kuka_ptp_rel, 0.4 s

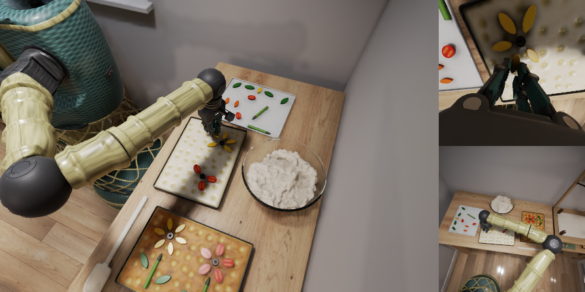R joints 110 47 71 114 -75 -79 -79, 657 -150 67, -6 6 -100, -61 -79 -1, 16. Torso joints 565. Camera 836 -698 802, -15 54 -83, 98 22 -4

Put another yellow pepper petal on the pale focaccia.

PTP_REL {A1 -0.91, A2 -0.19, A3 -1.21, A4 0.11, A5 -1.28, A6 1.56, A7 0.12}
GRIP(13.9)
